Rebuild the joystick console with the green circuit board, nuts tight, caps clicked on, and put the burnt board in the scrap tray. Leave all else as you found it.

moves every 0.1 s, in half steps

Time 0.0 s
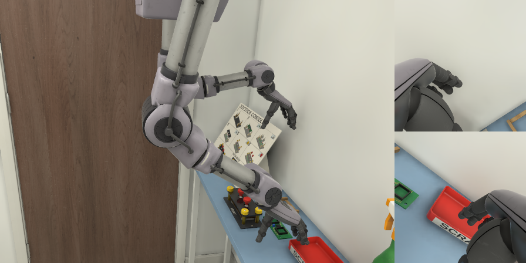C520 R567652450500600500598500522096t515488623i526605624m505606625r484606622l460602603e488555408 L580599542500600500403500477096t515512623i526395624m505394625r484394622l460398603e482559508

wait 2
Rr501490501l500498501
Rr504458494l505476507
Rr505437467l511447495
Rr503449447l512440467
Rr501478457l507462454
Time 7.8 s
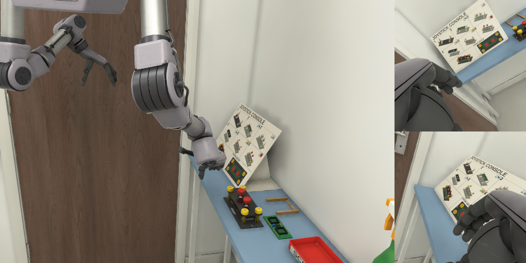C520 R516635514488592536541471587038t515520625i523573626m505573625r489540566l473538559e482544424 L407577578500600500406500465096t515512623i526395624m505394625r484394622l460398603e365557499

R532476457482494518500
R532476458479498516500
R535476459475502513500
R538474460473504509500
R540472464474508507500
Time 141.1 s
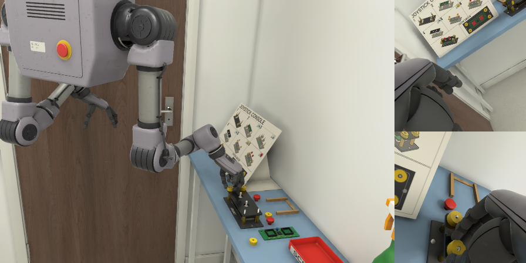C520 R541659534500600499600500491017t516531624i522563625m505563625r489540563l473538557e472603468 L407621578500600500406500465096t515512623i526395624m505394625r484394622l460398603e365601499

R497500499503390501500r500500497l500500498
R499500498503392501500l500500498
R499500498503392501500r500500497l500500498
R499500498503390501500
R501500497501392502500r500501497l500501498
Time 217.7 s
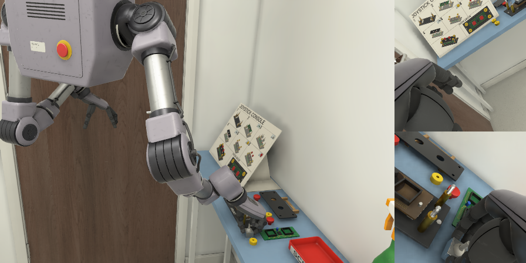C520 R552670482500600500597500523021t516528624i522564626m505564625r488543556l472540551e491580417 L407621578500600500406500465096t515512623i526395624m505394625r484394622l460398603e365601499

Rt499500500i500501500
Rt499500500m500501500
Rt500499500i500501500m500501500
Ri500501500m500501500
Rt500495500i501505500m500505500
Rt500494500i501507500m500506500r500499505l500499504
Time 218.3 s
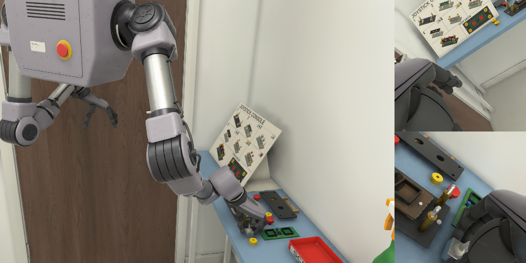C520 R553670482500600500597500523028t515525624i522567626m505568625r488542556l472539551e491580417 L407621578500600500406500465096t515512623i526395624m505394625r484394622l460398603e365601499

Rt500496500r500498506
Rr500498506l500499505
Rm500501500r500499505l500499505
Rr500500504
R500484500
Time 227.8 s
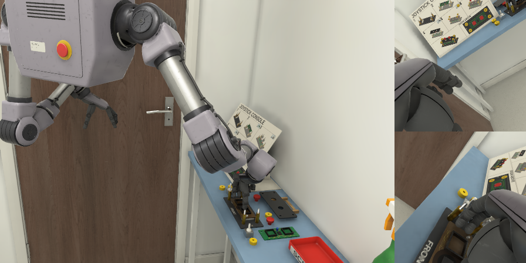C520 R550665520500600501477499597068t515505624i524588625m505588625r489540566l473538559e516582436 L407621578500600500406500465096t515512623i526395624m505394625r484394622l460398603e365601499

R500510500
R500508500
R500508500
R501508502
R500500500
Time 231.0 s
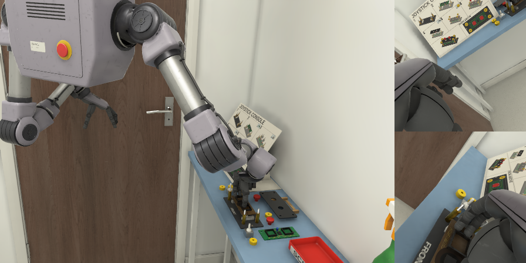C520 R550662520501600501480500598058t515509624i524582626m505582625r488542556l472540552e517580434 L407621578500600500406500465096t515512623i526395624m505394625r484394622l460398603e365601499

R510440484500536500500
R519430472500550500500
R527444457500558500500
R533464447502562499500
R538484439502562499500
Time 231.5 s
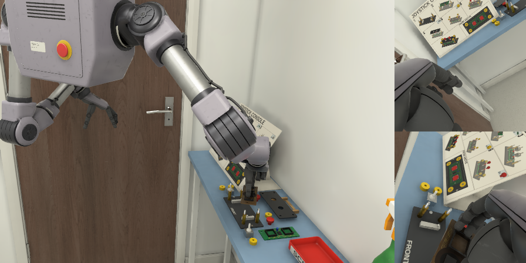C520 R555648511501600500527500596058t515509624i524582626m505582625r488542556l472540551e522564419 L407621578501600500406500465096t515512623i526395624m505394625r484394622l460398603e365601499

R540494439502564499500
R538500439500566500500
R538502439499566498500
R539502441499566498500
R538502442499568498500
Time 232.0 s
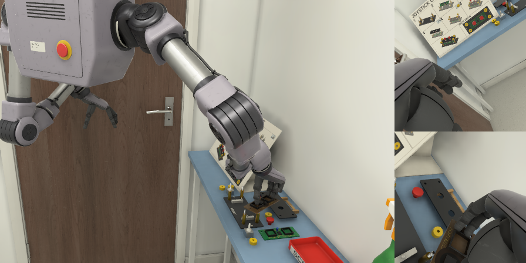C520 R566647494501600499577500563058t515509624i524582626m505582625r488542556l472540551e523555414 L407621578500600500406500465096t515512623i526395624m505394625r484394622l460398603e365601499

R536500443499568498500
R536500443500568500500
R537500445500568500500
R537500445499566498500
R537500445497566499500
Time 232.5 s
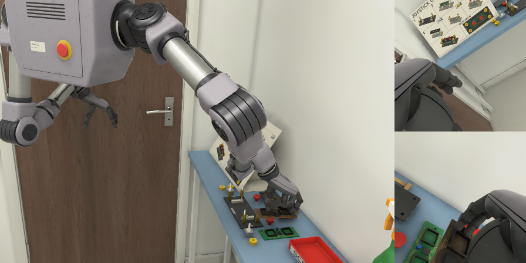C520 R576647479501600500600499505058t515509624i524582626m505582625r488542556l472540551e524554414 L407621578500600500406500465096t515512623i526395624m505394625r484394622l460398603e365601499

R538500442498568501500
R538500442498570501500
R538500439498570501500
R540500439498568501500
R541500436498566501500
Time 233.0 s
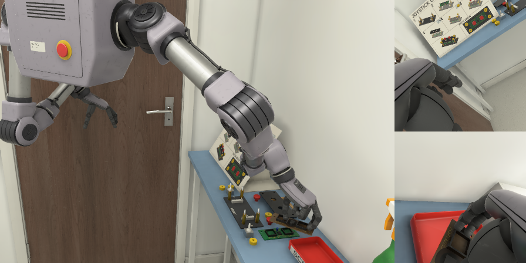C520 R586647463500600499583500445058t515509624i524582626m505582625r488542556l472540551e529553418 L407621578500600500406500465096t515512623i526395624m505394625r484394622l460398603e365601499

R542504433498566501500
R545512430498566501500
R541528436498562501500
R532546449498556501500
R516556469500542500500
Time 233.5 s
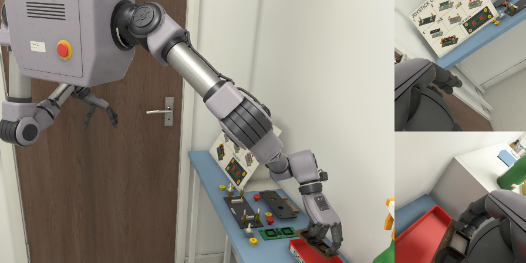C520 R597653446499600499539499408058t515509624i524582626m505582625r488542556l472540551e530564427 L407621577500600500406500465096t515512623i526395624m505394625r484394622l460398603e365601499

R505550488500528500500
R500534496498514501500
hold
R498504501
hold
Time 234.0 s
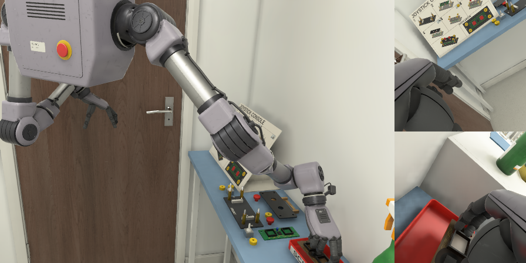C520 R598660444499600499526499404058t515509624i524582626m505582625r488542556l472540551e527573436 L407621578500600500406500465096t515512623i526395624m505394625r484394622l460398603e365601499

hold
hold
R501508502502502499500
R500520504
R500532504
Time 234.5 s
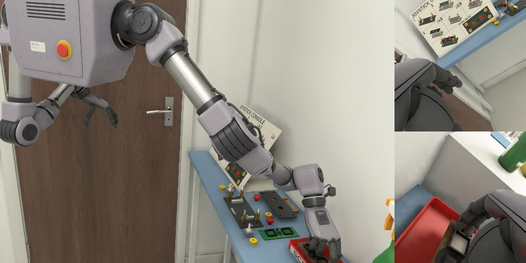C520 R598662445499600499526500403058t515509624i524582626m505582625r488542556l472540551e526575438 L407621578500600500406500465096t515512623i526395624m505394625r484394622l460398603e365601499

R499538503
R500534500
R500526500
hold
R500502500499500498500
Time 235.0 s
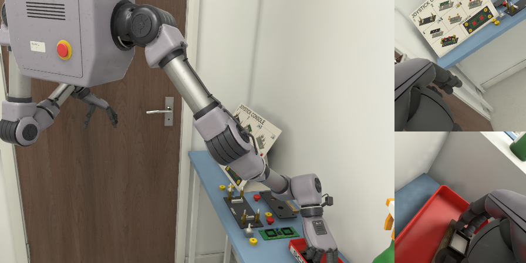C520 R598670445499600499526500403058t515509624i524582626m505582625r488542556l472540551e524581446 L407621578500600500406500465096t515512623i526395624m505394625r484394622l460398603e365601499

hold
hold
Rt500509500i500495500m500497500r500501500
Rt500503500i500498500m500499500r500501500
Rt500499500i500501500m500501500r500499500
Rr500499500
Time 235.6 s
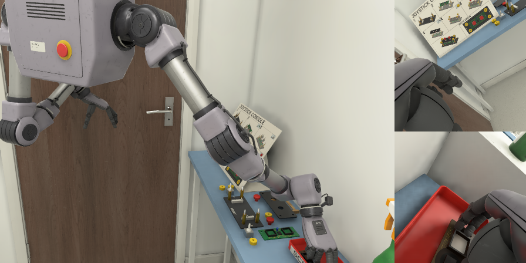C520 R598670445500600499526499403060t514508624i524582626m505583625r488543556l472540551e524581446 L407621578500600500406500465096t515512623i526395624m505394625r484394622l460398603e365601499

Rt500499500i500501500m500501500
Ri500501500m500501500
Rt500497500i500503500m500503500
hold
Rt500499500i500503500r500499502l500499502
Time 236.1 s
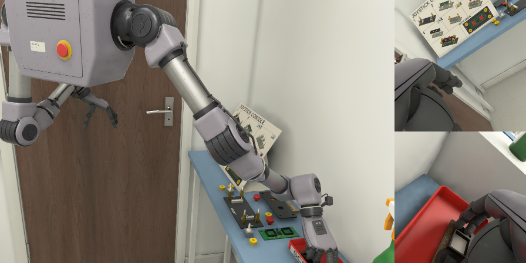C520 R598670445500600499526499403066t514505624i524586626m505586625r488542556l472540552e524581446 L407621578500600500406500465096t515512623i526395624m505394625r484394622l460398603e365601499

Rm500501500r500499505l500499504
Rt501501500m500501500r500499508l500499505
Rr500499506l500499505
Rr500499505l500499504
R500498500m500501500
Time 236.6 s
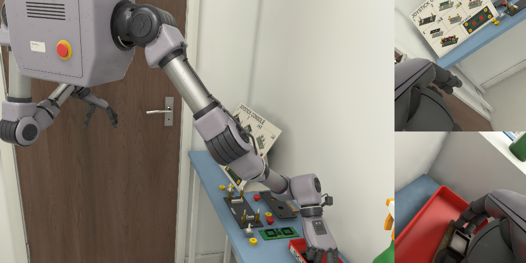C520 R598670445499600499526499403067t515505624i524587626m505587625r489540565l473538559e524581446 L407621578500600500406500465096t515512623i526395624m505394625r484394622l460398603e365601499

R500478500r500500502
R500462500
R502470499
hold
hold
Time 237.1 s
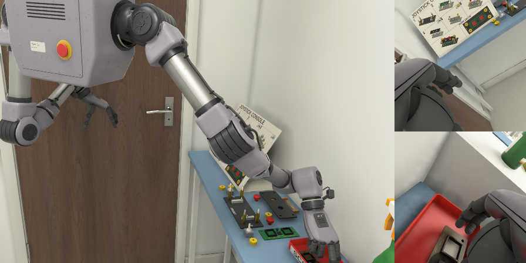C520 R598664445500600499526499403067t515506624i524587626m505588625r489540566l473538559e525577440 L407621578500600500406500465096t515512623i526395624m505394625r484394622l460398603e365601499

hold
R497486508500470500500t500502500i500499500m500498500
R494474523500440500500t500505500i500496500m500495500
R486476539500428500500t500509500i499492500m500492500
R480484558502426499500t500511500i499490500m500490500
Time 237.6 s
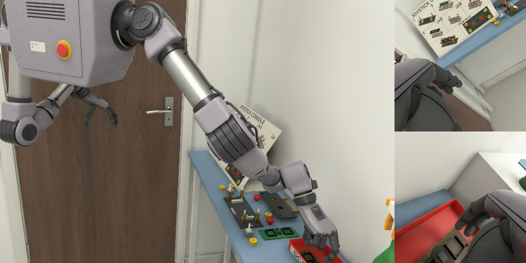C520 R596660452500600499563499423055t515512624i524581626m505582625r489540566l473538559e523571429 L407621577500600500406500465096t515512623i526395624m505394625r484394622l460398603e365601499

R480490569502424499500t500501500i500497500m500497500
R478498570500424500500t500504500i500499500m500498500r500500499
R478502570500426500500t500499500i500498500m500499500r500500501
R478504570503426501500t500504500i500495500m500495500r500500501
R480504566503424501500t500504500m500495500
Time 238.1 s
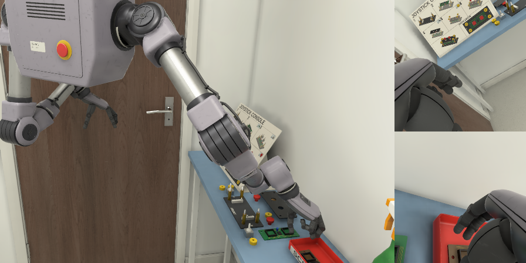C520 R590659471501600499598499482044t515516624i523575626m505576625r489540567l473538559e519570422 L407621578500600500406500465096t515512623i526395624m505394625r484394622l460398603e365601499

R482504561502422499500t500505500i500497500
R485504553502424499500t500504500i500497500r500500499
R486504548502424499500t499500500i500499500
R487504545502426499500t499500500
R488506542503426501500
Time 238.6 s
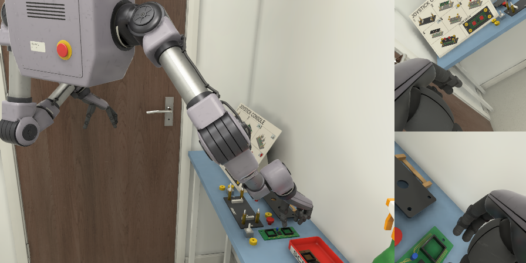C520 R586661484502600500586499551038t515520625i523573626m505573625r489540566l473538559e519568420 L407621578500600500406500465096t515512623i526395624m505394625r484394622l460398603e365601499

R492504531503434501500t500501500
R498502519502444499500
R499500512500448500500
R499500507500454500500
R499502503500458500500
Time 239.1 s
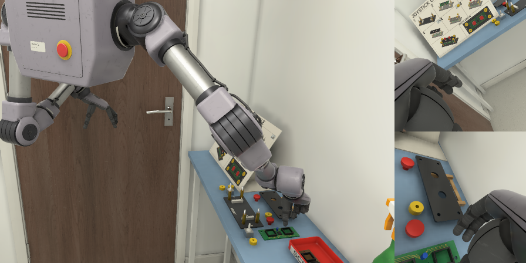C520 R585661489502600502551498586038t515520625i523573626m505573625r489540566l473538559e525564423 L407621578500600500406500465096t515512623i526395624m505394625r484394622l460398603e365601499

R499504498498460501500
R499502498498460501500
R500502500500458500500
R501506497500450500500
R501506497499442503500
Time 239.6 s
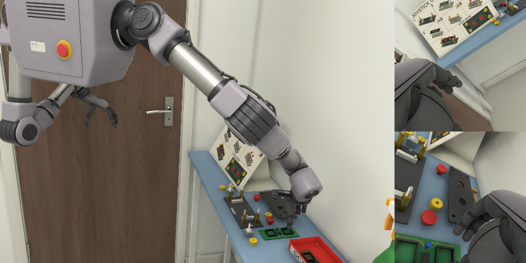C520 R585663488502600502511498599038t515520625i523573626m505573625r489540566l473538559e534560429 L407621578500600500406500465096t515512623i526395624m505394625r484394622l460398603e365601499

R501506497499440503500
R500508496501446502500
R498506496501462502500
hold
R499502498
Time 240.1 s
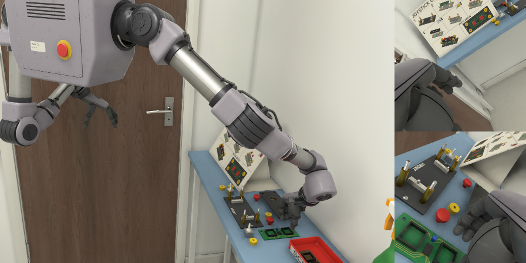C520 R585664488500600503477497597038t515520625i523573626m505573625r489540566l473538559e535566440 L407621578500600500406500465096t515512623i526395624m505394625r484394622l460398603e365601499

hold
hold
R500502500
R502506499
R502508499
R500508500
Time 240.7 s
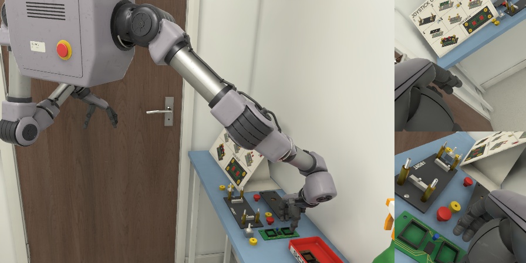C520 R586665487500600503478497597038t515520625i523573626m505573625r489540566l473538559e535567441 L407621578500600500406500465096t515512623i526395624m505394625r484394622l460398603e365601499

R500510500
R502510499
R502508499
R500508500497498499500
R499510498
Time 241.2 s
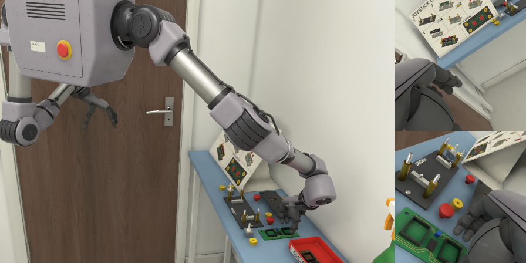C520 R586668487500600502477498597038t515520625i523573626m505573625r489540566l473538559e535569444 L407621578500600500406500465096t515512623i526395624m505394625r484394622l460398603e365601499

R500510500500500500500
R500508500
R500508500
R500510500
R500512500
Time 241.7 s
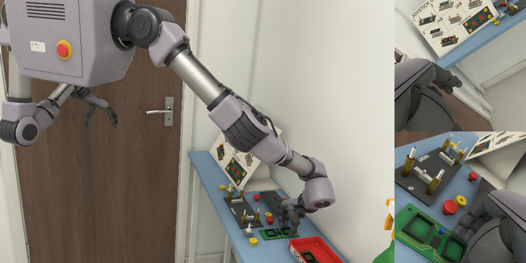C520 R586670487500600502477498597038t515520625i523573626m505573625r489540566l473538559e534571447 L407621578500600500406500465096t515512623i526395624m505394625r484394622l460398603e365601499

R500510500
R500510500
R500500500
Ri500501500
hold
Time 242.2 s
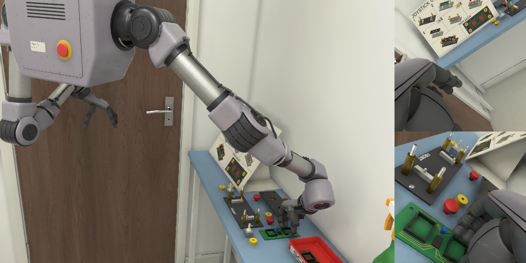C520 R586671487500600502477498597038t515520625i523573626m505573625r489540566l473538559e534572448 L407621578500600500406500465096t515512623i526395624m505394625r484394622l460398603e365601499

hold
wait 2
R500502500t500502500i500498500m500498500
Rt500505500i500495500m500495500
Rt500505500
Rt500505500i500495500m500495500
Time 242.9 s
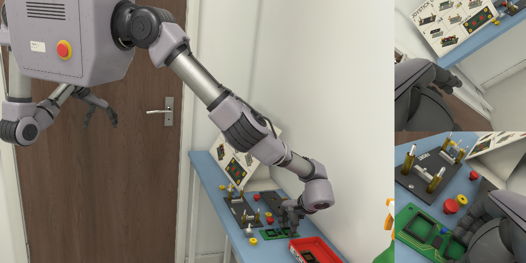C520 R586671488500600502477498597032t515523625i523570625m505570625r489540566l473538559e534572448 L407621578500600500406500465096t515512623i526395624m505394625r484394622l460398603e365601499

Rt500500499i499495500m500501500
Rt501504499i500499499m500499499
Rt501510498i500497499m500496499r500500499l500500499
Ri500497499r500500497l500500497
hold
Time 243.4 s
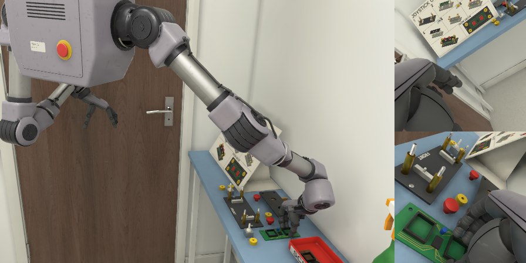C520 R586671487500600502477498597030t515524624i522569625m505569625r489540564l473538557e534572448 L407621578500600500406500465096t515512623i526395624m505394625r484394622l460398603e365601499

Rt501508499r500500497
Rr500501498l500501499
Rl500501499
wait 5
R500496500
R500486500500502500500
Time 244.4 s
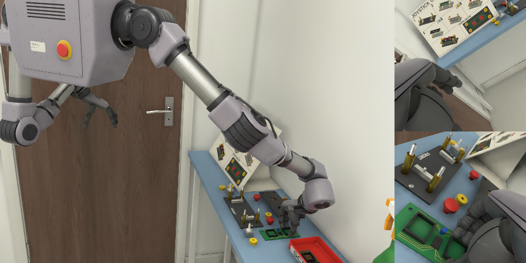C520 R586671487501600502477498597028t515525625i522569625m505569625r489541561l473539555e534572448 L407621578500600500406500465096t515512623i526395624m505394625r484394622l460398603e365601499

R500472500500508500500t501509498i500495499m500496498r500500499
R501456497500518500500
R498436501502536499500t501511497i500494499m500495498r500501498l500500499
R490426507502548499500t501512497m500494499l500500498
R482446509501540502500t501513497i499493499r500501498
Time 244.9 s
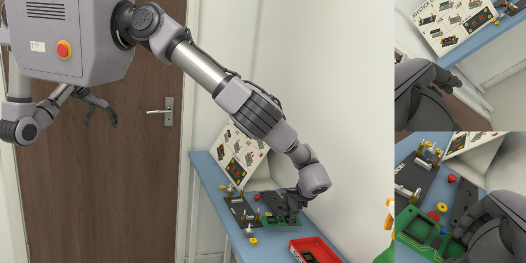C520 R585657488502600501502499600027t515526624i522568625m505568625r488542559l473539554e538554429 L407621577500600500406500465096t515512623i526395624m505394625r484394622l460398603e365601499

R483476511501524502500t501514496m500493498l500501498
R483488511500518500500
R486490507500518500500t501516496i499492498m500492498r500501498l500501498
R488490508500518500500
R489490510502516499500
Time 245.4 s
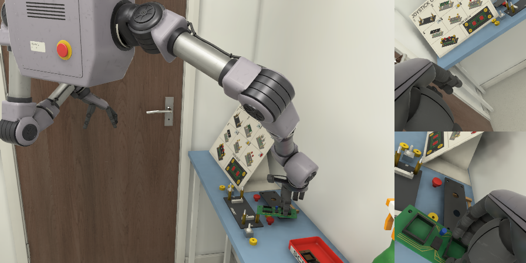C520 R581652490501600500522499598027t515526624i522568626m505568626r488543557l472540552e539545425 L407621578500600500406500465096t515512623i526395624m505394625r484394622l460398603e365601499

R484488513502518499500
R481490512501520502500
R476494515503522501500
R477496516502524499500
R479498516501524497500
